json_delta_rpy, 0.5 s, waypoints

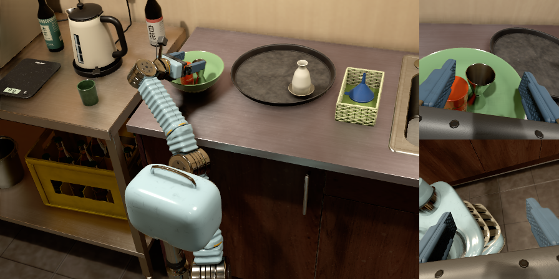R 286 -289 854, 28 71 -64, 87 -47 -14, 94. L 128 771 1097, 76 59 -29, 61 -79 -1, 85. Camera -8 -706 2053, 9 74 -66, 98 -18 -7

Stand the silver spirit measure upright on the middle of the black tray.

{"right": {"position": {"x": 0.0, "y": 0.3, "z": 0.1}}, "left": {"position": {"x": -8.0, "y": 7.1, "z": -5.1}, "rotation": {"roll": -0.2, "pitch": -0.3, "yaw": 0.2}}}
